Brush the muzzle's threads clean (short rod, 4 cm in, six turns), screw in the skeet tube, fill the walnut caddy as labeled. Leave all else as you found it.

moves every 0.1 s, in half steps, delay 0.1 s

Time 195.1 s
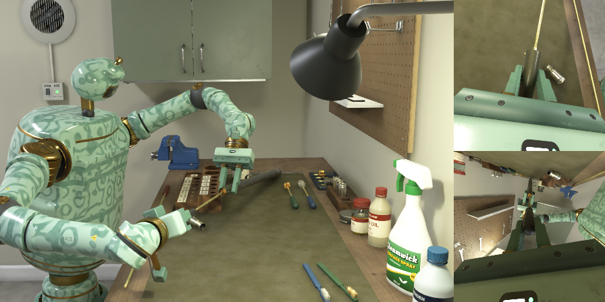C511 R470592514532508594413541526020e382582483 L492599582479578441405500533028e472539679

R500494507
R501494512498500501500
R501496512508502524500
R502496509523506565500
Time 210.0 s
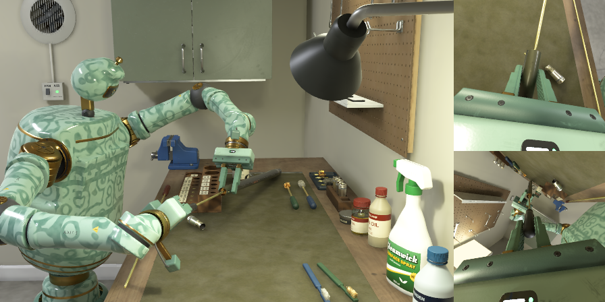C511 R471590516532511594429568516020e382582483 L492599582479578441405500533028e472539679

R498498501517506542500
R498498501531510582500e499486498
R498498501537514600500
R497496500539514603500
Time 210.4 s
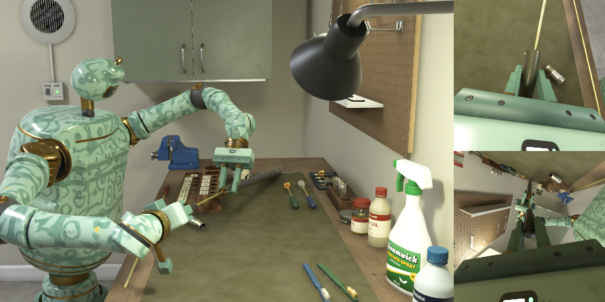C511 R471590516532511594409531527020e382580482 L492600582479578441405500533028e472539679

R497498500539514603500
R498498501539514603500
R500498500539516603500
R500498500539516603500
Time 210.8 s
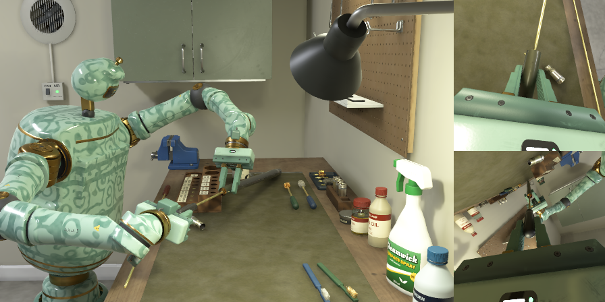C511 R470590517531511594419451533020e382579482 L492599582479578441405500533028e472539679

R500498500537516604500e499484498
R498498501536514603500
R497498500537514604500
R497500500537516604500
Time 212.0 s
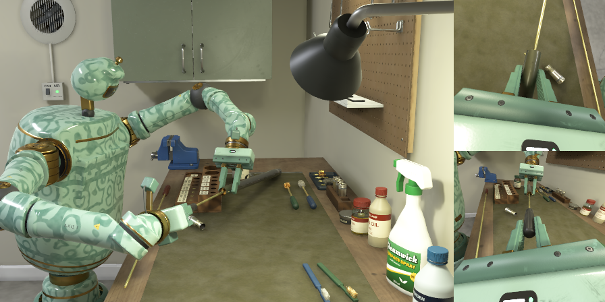C511 R471589516532511594594487470020e383574482 L492599582479578441405500533028e472539679

R498498501539514603500
R498498501539514603500e500484500
R500498500537514604500
R500498500539514606500
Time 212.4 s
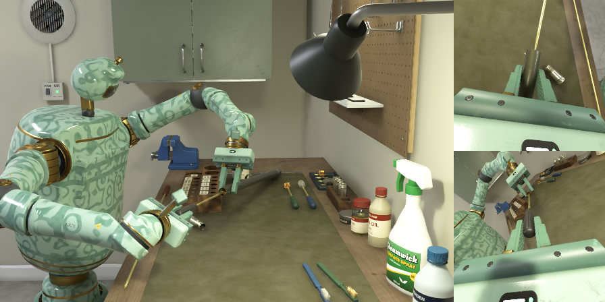C511 R471589517531511594563572471020e383571482 L492599582479578441405500533028e472539679

R497500500537516604500
R497498500536516603500
R498498501537514604500
R500498500535514598500
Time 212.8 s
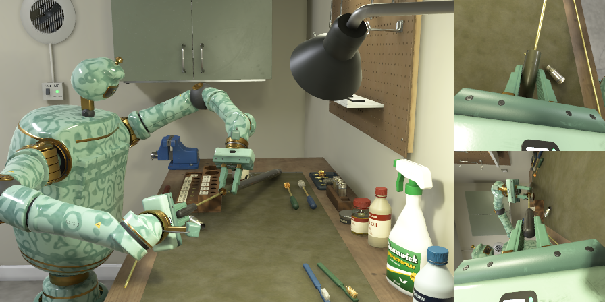C511 R470590516532511594499599489020e383570482 L492600582479578441405500533028e472539679

R500500500522510561500
hold
hold
hold
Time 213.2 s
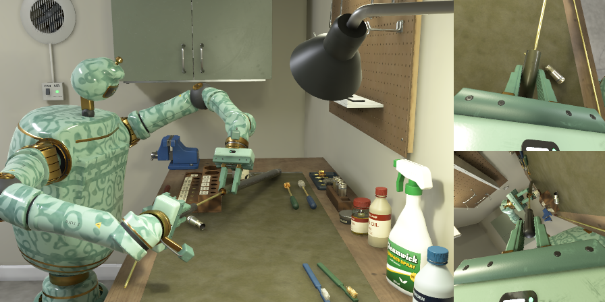C511 R471590516532511594463593502020e383569482 L492599582479578441405500533028e472539679

R497498500500502500515
hold
R498498501
R498498501500500500500
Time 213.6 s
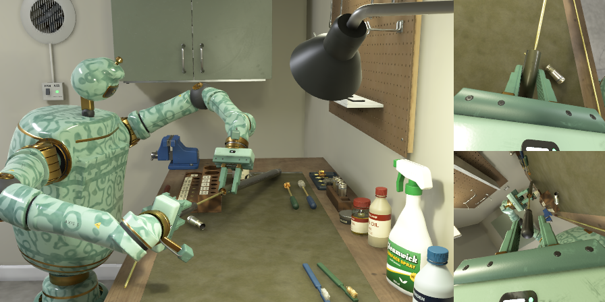C511 R471590516533511594463593502035e383569482 L492599582479578441405500533028e472539679

R498498501498498494500
R498498501494498485500
R498498501485496459500
R496498501472492426500e497500500
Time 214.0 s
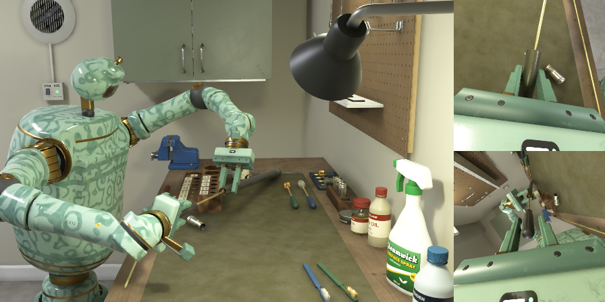C511 R471590516532511594471596499035e383570482 L492599582479578441405500533028e472539679

R496498501464488405500
R498498501462488401500
R498498501462488401500
R497498500461488397500
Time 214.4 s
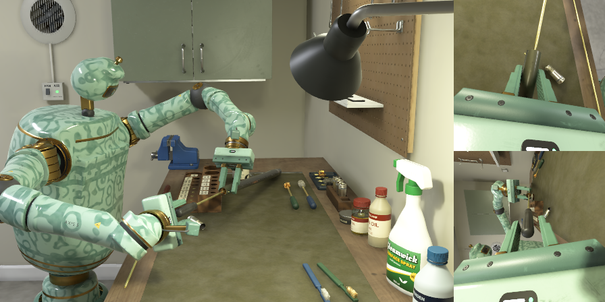C511 R471590517532511594548583473035e383571482 L492600582479578441405500533028e472539679

R497498500461488397500
R497498500461488397500
R498498501461488397500
R498498501462488399500e500502500
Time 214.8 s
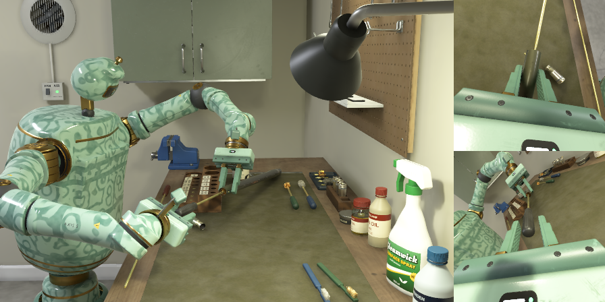C511 R471590516533511594592517466035e382574482 L492599582479578441405500533028e472539679

R497498500462486399500
R497498500462488399500
R498498501462488399500
R497498502461488397500
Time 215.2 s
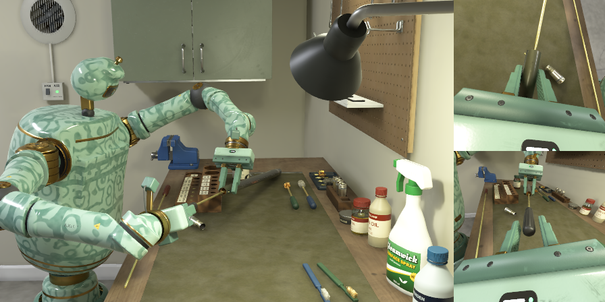C511 R471590516532511594583449477035e382575482 L492599582479578441405500533028e472539679

R498498501462488399500
R497498500462488399500
R497498500461488397500e502502499
R498498501461488397500
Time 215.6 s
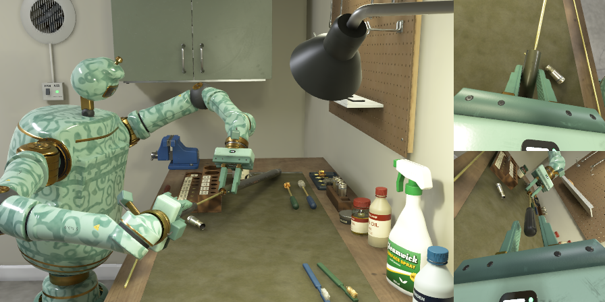C511 R471590516532511594514401507035e382576482 L492600582479578441405500533028e472539679

R498498501462488399500
R496498501462488399500
R497498500462488399500
R498498501462488399500
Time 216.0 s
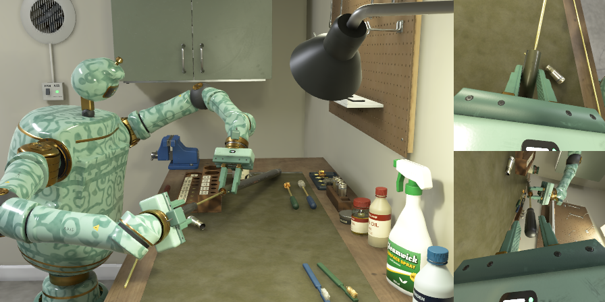C511 R470590516533511594448419528035e382578482 L492599582479578441405500533028e472539679

R498498501462486399500
R498498501462486399500e501504502
R498498501462488399500
R497498502462488399500
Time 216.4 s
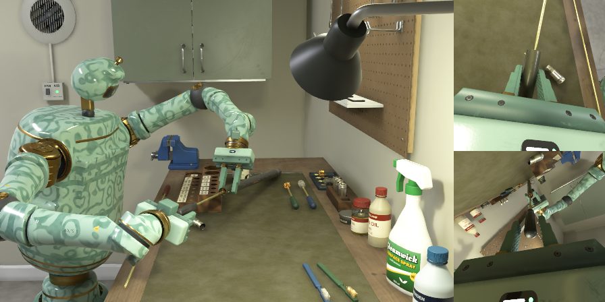C511 R471590516532511594407486534035e382580482 L492599582479578441405500533028e472539679

R496498501462488399500
R498498501461486397500
R498498501469490421500
R498498501486496461500
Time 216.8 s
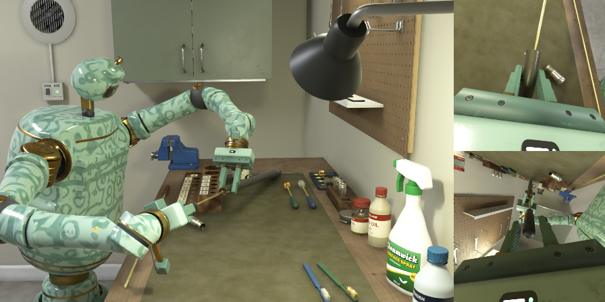C511 R471590517532511594426565518035e382582483 L492600582479578441405500533028e472539679

hold
hold
R497498500500500503466
hold
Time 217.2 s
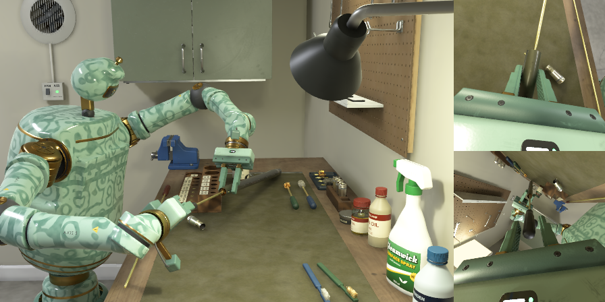C511 R471590516533511594429569517035e382582483 L492599582479578441405500533028e472539679

R498498501500500500500
hold
R498498501509502523500e502488499
R497498502525508564500
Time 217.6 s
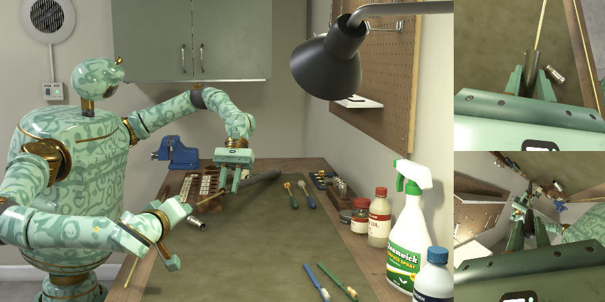C511 R471590516532511594425563518020e382581482 L492599582479578441405500533028e472539679

R497498502535512594500
R498498501538514601500
R498498501539514603500
R498498501540514605500
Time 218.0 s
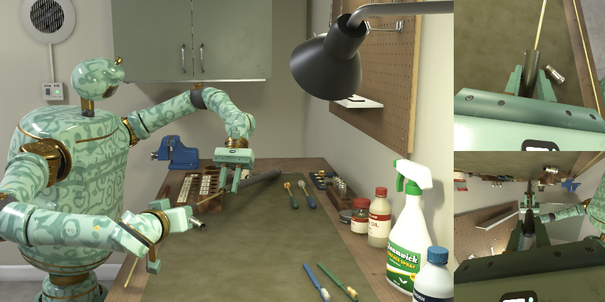C511 R471590517532512594405501532020e382580482 L492599582479578441405500533028e472539679

R499498498539516603500
R500496500538516601500
R500498500539516603500e494488499
R500498500540516605500
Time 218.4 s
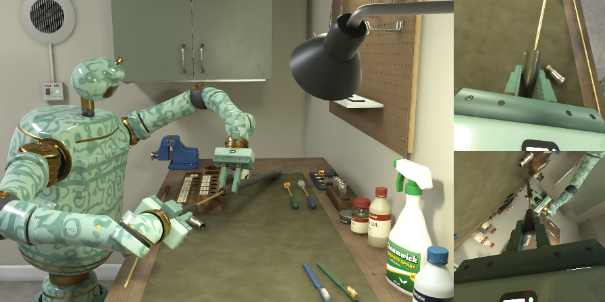C511 R471590517531511594438427529020e382578482 L492599582479578441405500533028e472539679

R497498500537516604500
R497498500537514604500
R497500500537514604500
R500498500539514606500
